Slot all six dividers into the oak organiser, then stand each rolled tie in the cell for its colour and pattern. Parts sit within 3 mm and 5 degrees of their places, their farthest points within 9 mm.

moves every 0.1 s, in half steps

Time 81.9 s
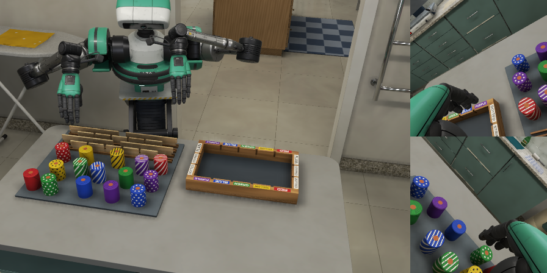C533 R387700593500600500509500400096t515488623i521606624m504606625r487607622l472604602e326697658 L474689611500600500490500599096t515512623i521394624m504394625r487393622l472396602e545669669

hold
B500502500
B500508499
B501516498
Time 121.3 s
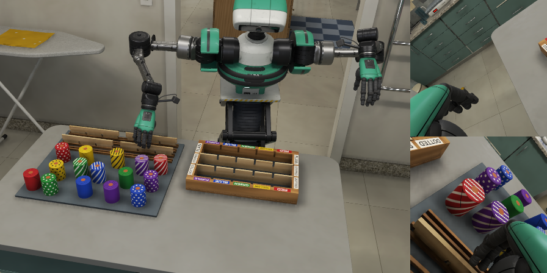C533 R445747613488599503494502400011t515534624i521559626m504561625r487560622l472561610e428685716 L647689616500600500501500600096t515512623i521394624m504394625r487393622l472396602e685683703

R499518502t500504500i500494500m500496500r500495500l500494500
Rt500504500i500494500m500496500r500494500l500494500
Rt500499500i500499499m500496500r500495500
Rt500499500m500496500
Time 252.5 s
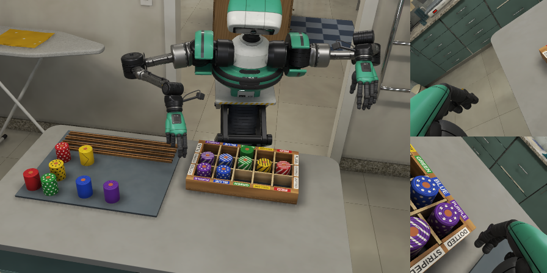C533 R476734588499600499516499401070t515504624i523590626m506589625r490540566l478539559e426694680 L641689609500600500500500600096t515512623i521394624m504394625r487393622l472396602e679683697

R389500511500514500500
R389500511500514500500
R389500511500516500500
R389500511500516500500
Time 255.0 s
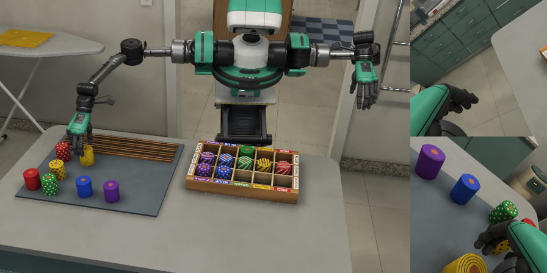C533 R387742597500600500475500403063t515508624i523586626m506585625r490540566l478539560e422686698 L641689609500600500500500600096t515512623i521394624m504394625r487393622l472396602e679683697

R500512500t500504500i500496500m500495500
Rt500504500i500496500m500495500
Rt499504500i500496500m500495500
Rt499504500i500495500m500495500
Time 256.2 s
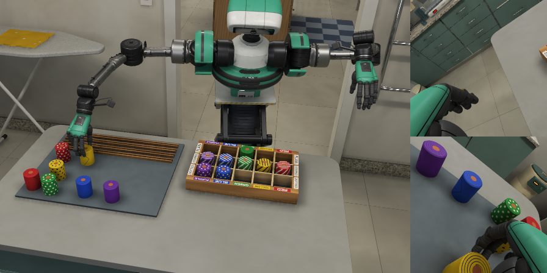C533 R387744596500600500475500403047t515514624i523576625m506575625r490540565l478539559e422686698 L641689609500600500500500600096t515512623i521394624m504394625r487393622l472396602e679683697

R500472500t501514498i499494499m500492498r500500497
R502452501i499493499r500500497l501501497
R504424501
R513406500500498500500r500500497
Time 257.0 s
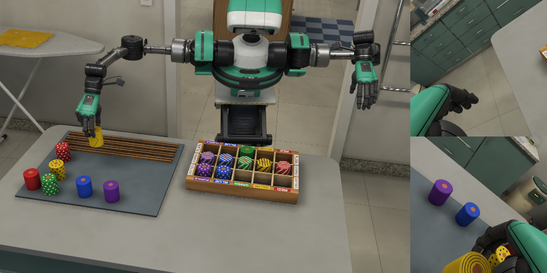C533 R401721597499600500482500402046t515515624i523575625m506575625r491540558l479540553e422683702 L641689609500600500500500600096t515512623i521394624m504394625r487393622l472396602e679683697

R610498499501484498500
R609502501501484498500
R612500500501484498500
R609498501500484500500r500502499l500501499
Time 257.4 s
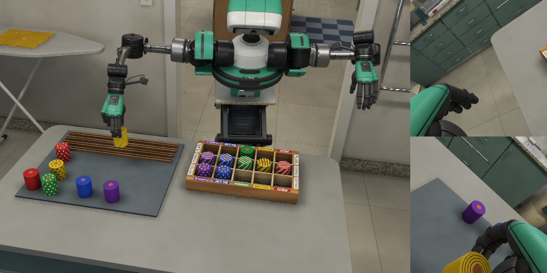C533 R424721597500600500493500400045t515515624i523575625m506575625r490541557l479541551e422682705 L641689609500600500500500600096t515512623i521394624m504394625r487393622l472396602e679683697

R610498499500484500500
R610500499501484498500
R610500499501484498500
R609500501500484500500
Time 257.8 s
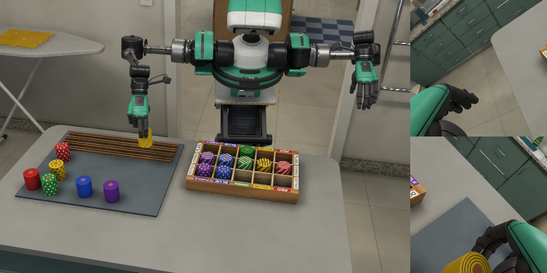C533 R448721597500600500505500400045t515515624i523575625m506575625r490542556l478542551e422683701 L641689609500600500500500600096t515512623i521394624m504394625r487393622l472396602e679683697

R609498501500484500500
R609498501501484498500
R610498499501484498500
R610500499500484500500e511524436
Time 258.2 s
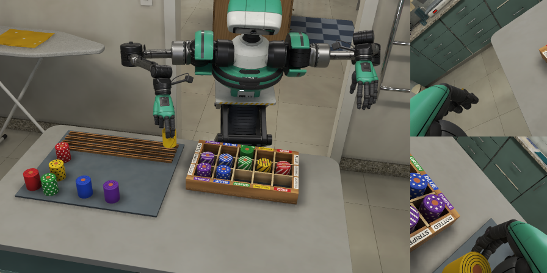C533 R471721597500600500517500401045t515515624i523575625m506575625r490542556l478542551e423688692 L641689609500600500500500600096t515512623i521394624m504394625r487393622l472396602e679683697

R610500499500484500500e514522435
R610498499500482500500
R609500501501482498500
R609500501501484498500
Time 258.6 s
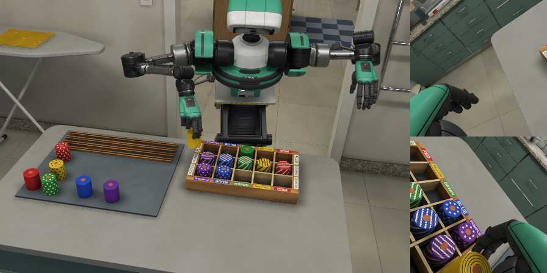C533 R494721597500600500529500404045t515515624i523575625m506575625r490542556l478542551e427693676 L641689609500600500500500600096t515512623i521394624m504394625r487393622l472396602e679683697

R609498501500486500500
R610498499498484499500e546516421
R610498499498484499500
R609500501500484500500
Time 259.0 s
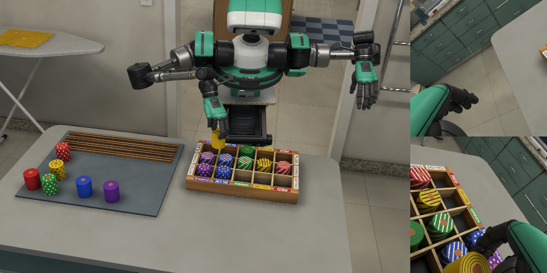C533 R518721596500600500539500408045t515515624i523575625m506575625r490542556l478542551e437697659 L641689609500600500500500600096t515512623i521394624m504394625r487393622l472396602e679683697

R609498501500484500500
R609498501501484498500
R611500502501484498500
R609500501498484499500e578498444
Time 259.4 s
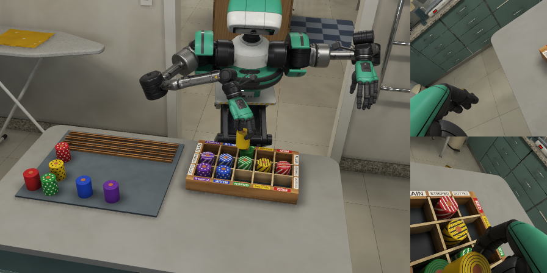C533 R541721597500600501550501413045t515515624i523575625m506575625r490542556l478542551e452700644 L641689609500600500500500600096t515512623i521394624m504394625r487393622l472396602e679683697

R603510501498484499500
R593522500498486499500
R561536500
R529540501499496497500
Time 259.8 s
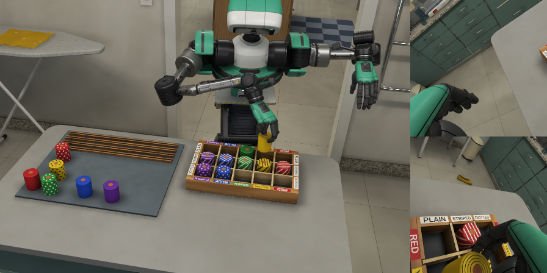C533 R560726597499600500558500418045t515515624i523575625m506575625r490542556l478542551e466701637 L641689609500600500500500600096t515512623i521394624m504394625r487393622l472396602e679683697

R506530502
hold
hold
hold
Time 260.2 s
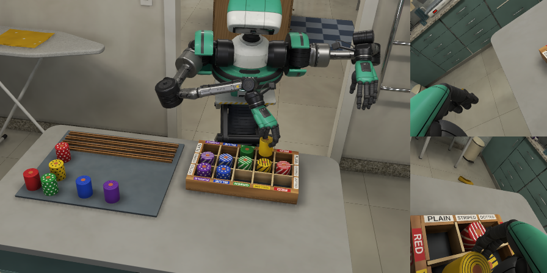C533 R561730597501600500558499419045t515515624i523575625m506575625r490542556l478542551e466703637 L641689609500600500500500600096t515512623i521394624m504394625r487393622l472396602e679683697

R502518501499500504500
R504538499496500505500
R502552501
R500552500
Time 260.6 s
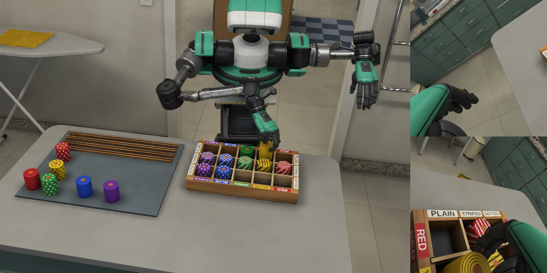C533 R562736597498600498558499419045t515515624i523575625m506575625r490542556l478542551e467706638 L641689609500600500500500600096t515512623i521394624m504394625r487393622l472396602e679683697

R499544502e496514505
R500530500e497506503
R500516500
hold
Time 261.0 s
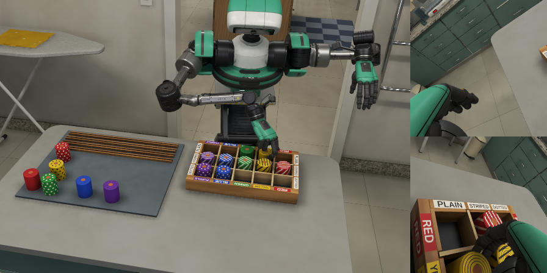C533 R561744596498600498559499419045t515515624i523575625m506575625r490542556l478542551e466708639 L641689609500600500500500600096t515512623i521394624m504394625r487393622l472396602e679683697

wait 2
R500498500t501507500i500497500m500496499
Rt501500500i500499500m500499500
Rt500499500i500501500m500501500
R499498502t500499500i500502500m500502500
Rt500499500i500503500m500503500
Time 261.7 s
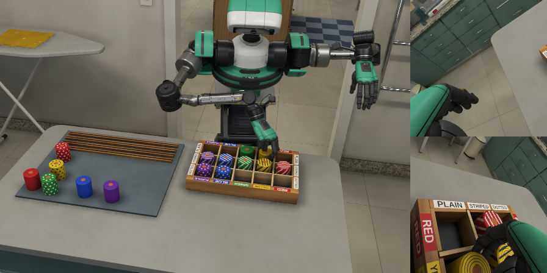C533 R561744597498600498559499419049t515513624i524577625m506577625r490542556l478542551e466708639 L641689609500600500500500600096t515512623i521394624m504394625r487393622l472396602e679683697

R500494500t500498500i500503500m500503500
R498476499t500493500i500509500m500509500r500500503l500499503
R490458499500502500500t500492500i500511500m500511500r500499504
R458454499500510500500r500497504l501498506
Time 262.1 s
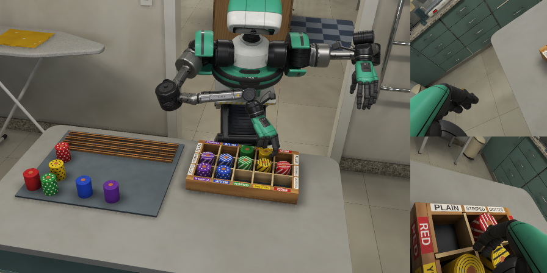C533 R561740596498600498558499419059t515509624i524583625m506583625r490542557l478541552e466706638 L641689609500600500500500600096t515512623i521394624m504394625r487393622l472396602e679683697

R425462498500516500500r500499505l500499503
R400478496500522500500
R392492495500524500500r500500504l500500502e425486546
R390500494502524501500r500500502
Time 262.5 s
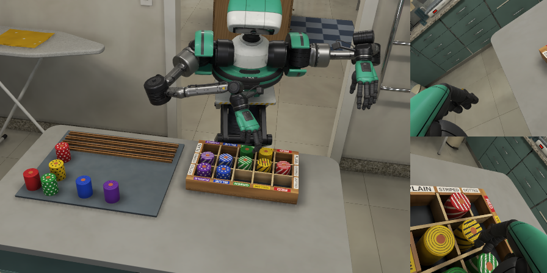C533 R542734596499600498546499411070t515504624i524589625m506589625r490541563l478540556e452704646 L641689609500600500500500600096t515512623i521394624m504394625r487393622l472396602e679683697

R390498494502524501500r500500502
R390500494502524501500r500500502l500500502
R389500496500524500500
R389500498500524500500
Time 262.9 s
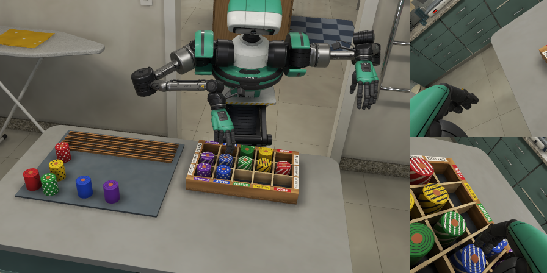C533 R521734595498600499531499405070t515504624i524589625m506589625r490540566l478540558e438701659 L641689609500600500500500600096t515512623i521394624m504394625r487393622l472396602e679683697

R389498503502524501500l501500501
R391500505502522501500
R390500507500522500500
R389500509500524500500
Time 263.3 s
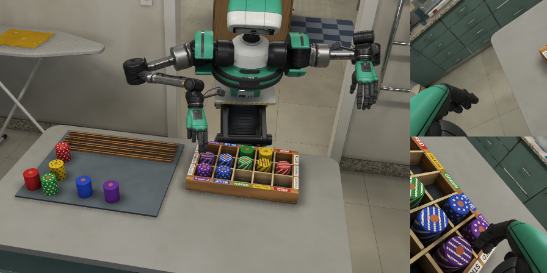C533 R495734595499600499513499401070t515504624i524589625m506589625r490540566l479540560e428696675 L641689609500600500500500600096t515512623i521394624m504394625r487393622l472396602e679683697

R389500509502524501500
R389498509502524501500
R390500507500524500500
R390500507499524502500
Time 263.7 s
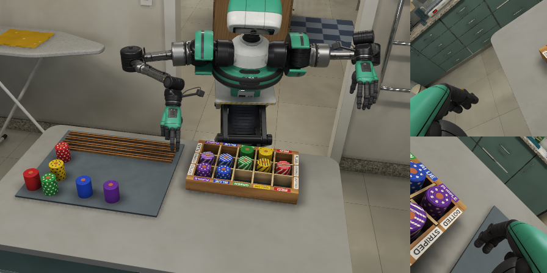C533 R471734597499600500495500400070t515504624i524589625m506589625r490540566l479540560e423689691 L641689609500600500500500600096t515512623i521394624m504394625r487393622l472396602e679683697

R390500507500524500500
R391498505500524500500
R389498503500524500500
R390500501500524500500e499490529
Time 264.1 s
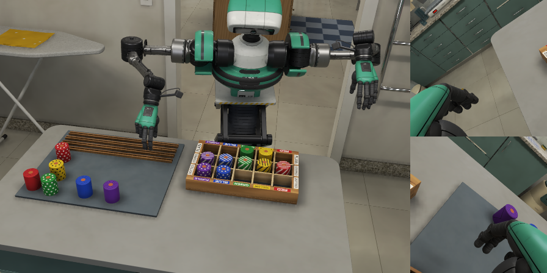C533 R448734598499600500478500403070t515504624i524589625m506589625r490540566l479540560e422683701 L641689609500600500500500600096t515512623i521394624m504394625r487393622l472396602e679683697

R390500501500522500500
R389500503500524500500
R389500503500524500500
R389498503499524502500
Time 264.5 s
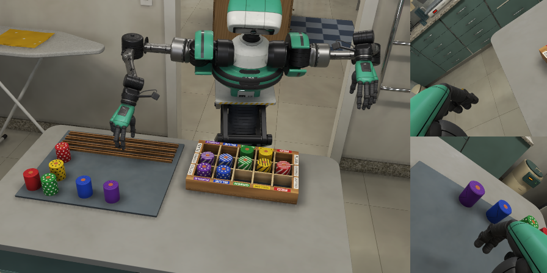C533 R425734599500600500461500408070t515504624i524589625m506589625r490540566l479540560e422682705 L641689609500600500500500600096t515512623i521394624m504394625r487393622l472396602e679683697

R389500503499524502500
R390500501500524500500
R390500501500524500500
R390500501499524502500
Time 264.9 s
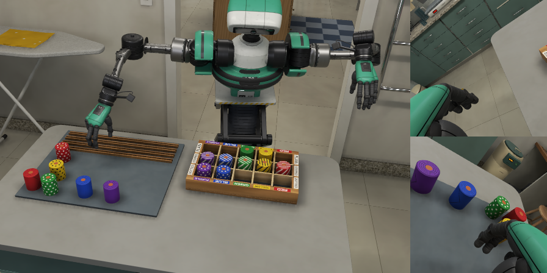C533 R404734599500600500448500415070t515504624i524589625m506589625r490540566l479540560e422683704 L641689609500600500500500600096t515512623i521394624m504394625r487393622l472396602e679683697

R389500503499524502500
R391500503500524500500
R392500501500524500500
R396500501499522502500
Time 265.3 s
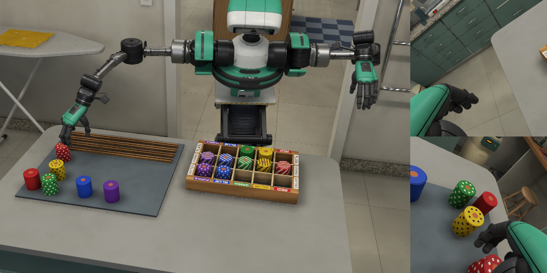C533 R378734599501600500432501427070t515504624i524589625m506589625r490540566l479540560e422686697 L641689609500600500500500600096t515512623i521394624m504394625r487393622l472396602e679683697

R407504500499520502500
R434518501499514502500
R464528500499508502500
R485522499
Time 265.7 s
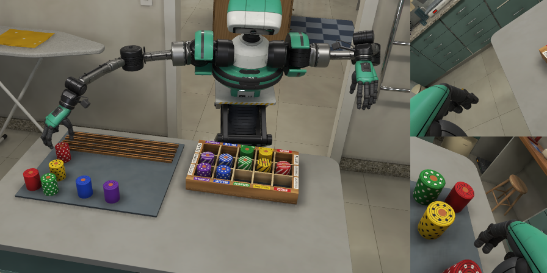C533 R363737600501600500424501434070t515504624i524589625m506589625r490540566l479540560e423690690 L641689609500600500500500600096t515512623i521394624m504394625r487393622l472396602e679683697

hold
hold
hold
hold
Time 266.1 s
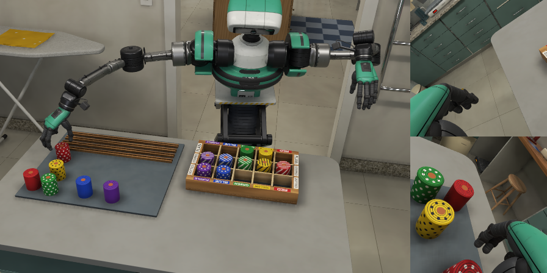C533 R363738599500600500424500435070t515504624i524589625m506589625r490540566l479540560e423690689 L641689609500600500500500600096t515512623i521394624m504394625r487393622l472396602e679683697

R502502507t500503500i500497500m500497500
R505506510t500505500i500495500m500495500
R506520508i500495500m500495500
R503530505t500505500i500495500m500495500
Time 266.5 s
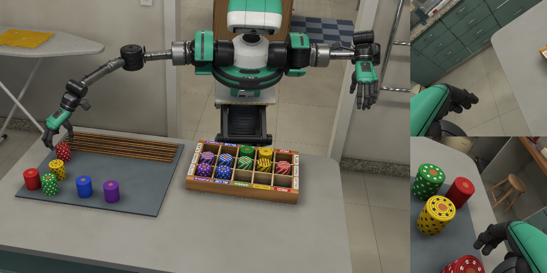C533 R363740601500600500424500435062t515508624i524585625m506585625r490540566l479540560e423690691 L641689609500600500500500600096t515512623i521394624m504394625r487393622l472396602e679683697

R499526502t500504500i500495500m500495500
Rt500504500i500495500m500495500
Rt500504500i500495500m500495500
R502498501t500504500i500495500m500495500
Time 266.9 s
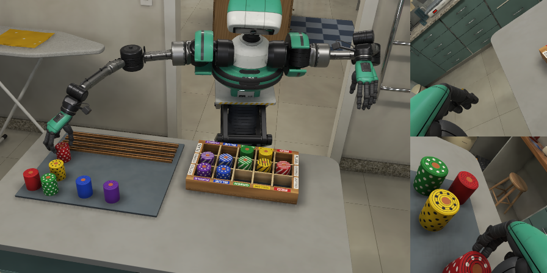C533 R363744601500600500424500435052t515512624i524579625m506579625r490540566l479540560e423690691 L641689609500600500500500600096t515512623i521394624m504394625r487393622l472396602e679683697

Rt500504500i500495500m500495500
Rt500504500i500495500m500495500
Rt500502500i500499500m500499500
Rt500508499i500498500m500498499r500500498l500500499
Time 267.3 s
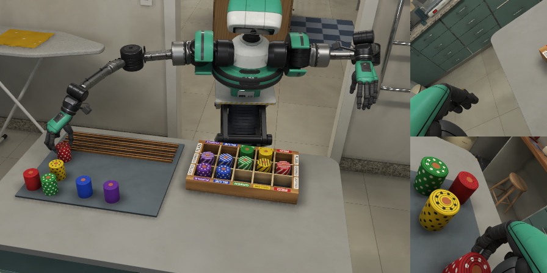C533 R363743601500600500424500435047t515513625i524576626m506576626r490540566l479540560e423690691 L641689609500600500500500600096t515512623i521394624m504394625r487393622l472396602e679683697

Rt500513498i499496499m500496498r500500497l500500497
Rt501514498i499494499m500494498
R500496500t501514498i499492499m500492498r500500497
R500490500r500500497l501501498
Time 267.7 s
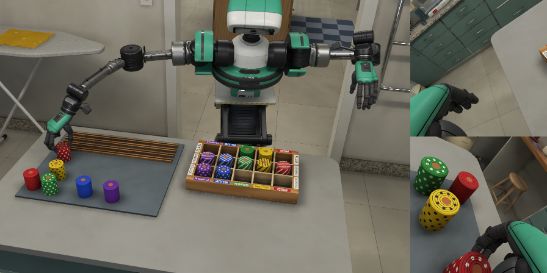C533 R363743601500600500424500435046t515515624i524576625m506576625r490540563l479540557e423690691 L641689609500600500500500600096t515512623i521394624m504394625r487393622l472396602e679683697

R500472500l501501498
R500450500r500500497l501501498
R504422499r500500497l500500498
R514406496500498500500
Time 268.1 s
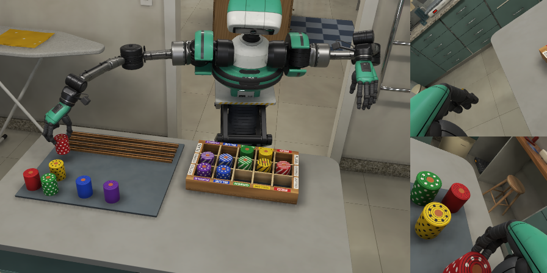C533 R364731601500600500424500435045t515515624i524576626m506576625r490540559l479541554e423689692 L641689609500600500500500600096t515512623i521394624m504394625r487393622l472396602e679683697

R546418490500492500500r500501497l500500498
R577444484500486500500
R599472481502482501500
R608490480500480500500r499501499l500501498
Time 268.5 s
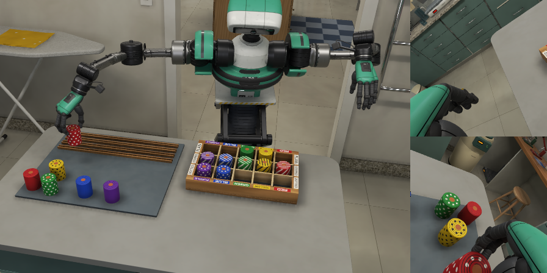C533 R381721597499600500432499427045t515515624i524576626m506576625r490541557l479541552e422686695 L641689609500600500500500600096t515512623i521394624m504394625r487393622l472396602e679683697

R611500478501480498500
R611502478501480498500
R610500476501480498500r500501499
R610500476501480498500
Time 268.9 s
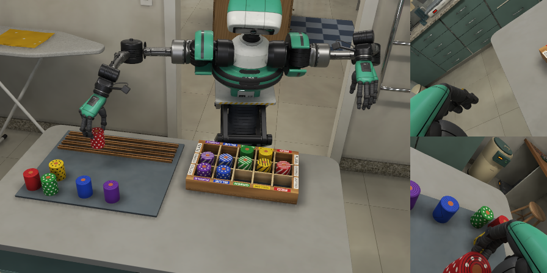C533 R404721593499600500443500418045t515515624i524576626m506576625r490542556l478542551e422685697 L641689609500600500500500600096t515512623i521394624m504394625r487393622l472396602e679683697

R611500477501480498500
R611500478501480498500
R609500478500480500500
R609500478500480500500
